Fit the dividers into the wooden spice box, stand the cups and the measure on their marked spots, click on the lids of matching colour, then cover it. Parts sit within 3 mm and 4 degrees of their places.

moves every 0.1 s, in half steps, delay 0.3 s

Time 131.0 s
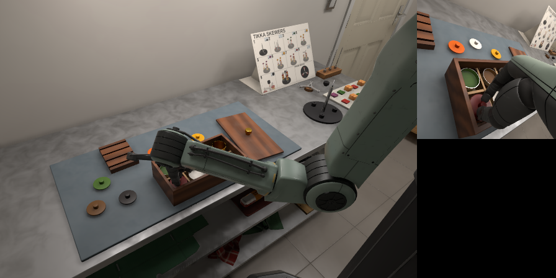C539 R483652393500600500520500598002t519541648i522570649m509554575r487551568e565603348

R500498500t501500500i500499500
Rt500499500i500501500
Rt500499500
Rt500499500i500501500
R500498500t500501500i500499500
R500486500t500499500i500501500
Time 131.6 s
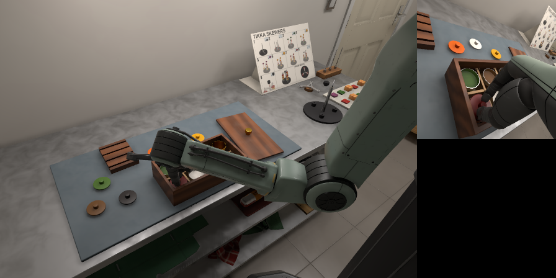C539 R483652393500600500520500598003t519540648i521571650m509554575r487551568e565603348

R494474498500496500500
R468466494500482500500t500497500i500502500m500500502r500499502
R440466490500464500500i499502500m500500505r500499506
R417482484498452499500i499502500m500499506r500497508
R405498481500446500500m499498509r500498508
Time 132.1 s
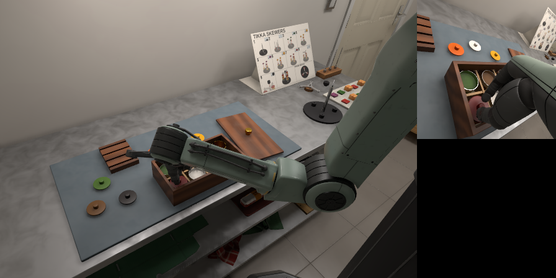C539 R482649393500600500519500598005t519539648i521572650m509554575r487551568e565603348

R402512482500444500500i500501500m499499505r500499506
R407522482499444502500m499501504
R417534484501450503500m500500503r500500502
R429544488501458503500m500500503
R455542492500474504500
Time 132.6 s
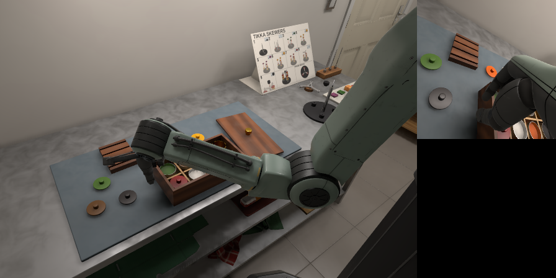C539 R460645389501600500475500597007t519537648i521575650m508552585r487548577e555601349

R481532497500488504500m500500502
R497518498m500500502
hold
hold
R500500500500500500500
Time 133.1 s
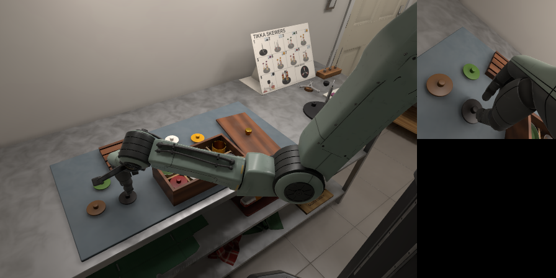C539 R444654386501600500446500584008t519537648i521576650m508553588r487548579e549599350

R499502502
R499510502
R502516501
R502520501
R500524500
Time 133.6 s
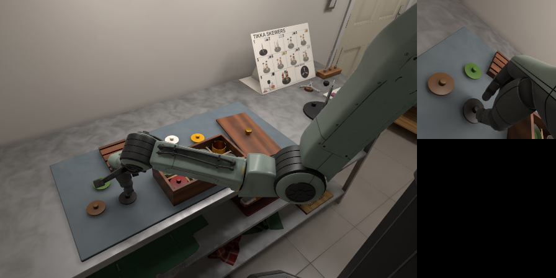C539 R444656386500600500445500584008t519537648i521575650m508553589r487548579e549599350

R499522502
R500518500
hold
Rt501501500
R500502500t500504500i500497500
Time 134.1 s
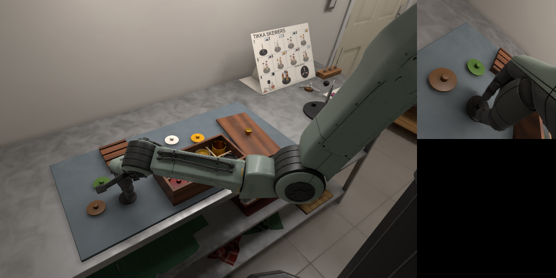C539 R444661387500600500445500584008t519537648i521575650m508553589r487548579e549599350

hold
Rt500504500
Rt501500500
Rt501503499i501498499m500500499
Rt501507498i501495498m500500496r500500497
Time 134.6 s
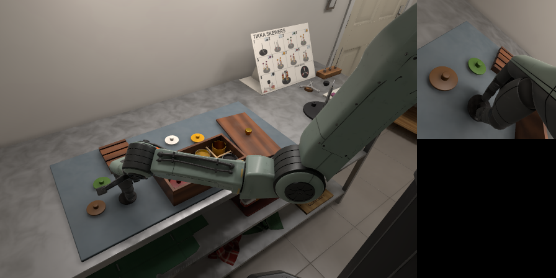C539 R444662387500600500445500584005t519539649i521574650m508553589r487548579e549599350

Rr500500496
Ri500496499m500500496
Rm500500496r500500497
R500498500m500500496r500500497
R500486500m500500496r500500497
R503466502500498500500m500500496r500501497
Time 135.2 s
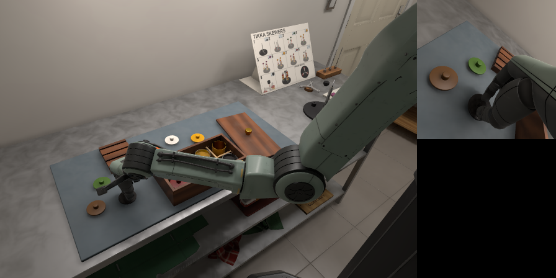C539 R444663387500600500445500584001t520541648i522571649m508553586r487548576e549599350

R515440507500496500500i501495499r500501497
R532422513500492500500m500500497r500501497
R556426524500484500500m500500497r500501497
R577440536498478499500
R590458541498476499500t500506499m500501498r500501498
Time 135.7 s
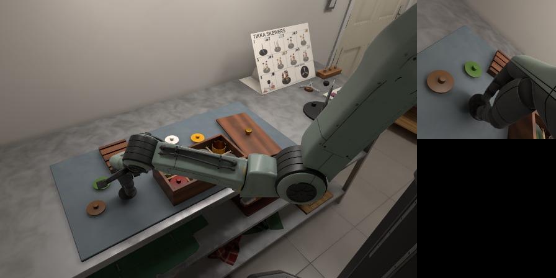C539 R445655387500600500444500583001t519542648i521571649m508553580r487549571e551600350

R593470544500474500500
R596482543501472498500
R598490544501472498500
R594496542500474500500
R591498540498476499500t501506498i500494498r500501500
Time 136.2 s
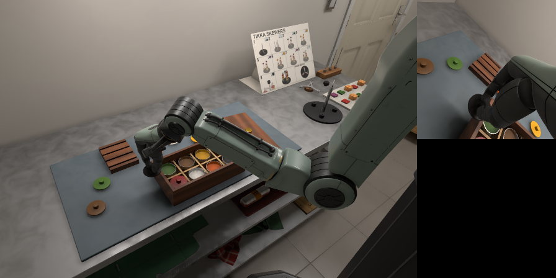C539 R466640396499600500428500570001t519542648i522571649m508554576r487551568e569603349

R588502540499476497500
R584506540501476498500
R585508538501476498500
R585510538501478498500
R585512538501478498500
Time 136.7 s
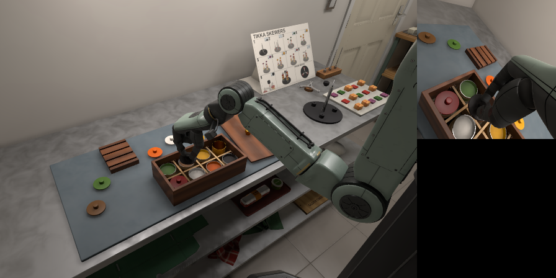C539 R492639408499600500413500549001t519542648i521571649m508554576r487551567e583604342

R585514538499476497500
R579514537499478497500
R558510528499484497500
R537508517499488497500
R516506508
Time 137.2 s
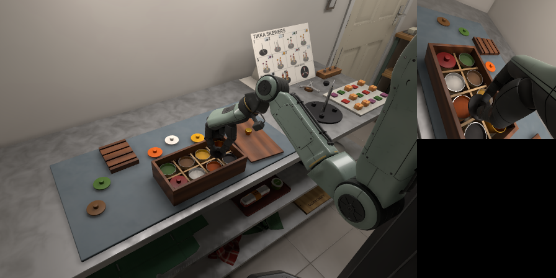C539 R516641418499600500404499528001t519542648i521571649m508554576r487552568e583604339

hold
R500500500
hold
R500502500
R501508498501500498500
